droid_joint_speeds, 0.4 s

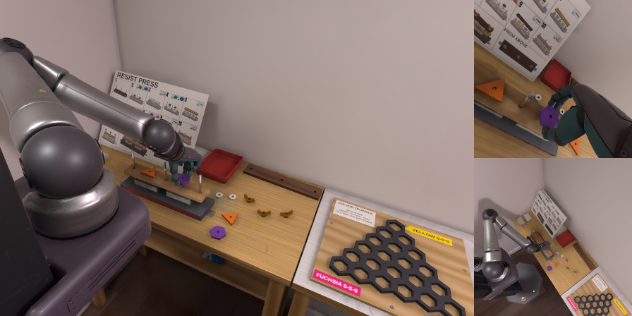R joints -65 80 -66 134 141 58 -89, 435 25 106, 1 0 -100, 100 -2 1, 40, tips 15 19 124, 24 73 125, 6 74 125, -10 42 58, -22 41 53. Torso joints 799. Base. Camera -204 -398 700, 77 30 -56, 41 -91 8

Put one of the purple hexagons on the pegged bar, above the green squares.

[0.01, 0.03, 0.03, -0.01, 0.05, 0.01, -0.02, 0.74, 0.000, 0.000, 0.000, 0.000, 0.000, 0.000, 0.000, 0.000, 0.000, 0.000, 0.000, 0.000, 0.000, 0.000, 0.000, 0.000, 0.000, 0.000, 0.000]
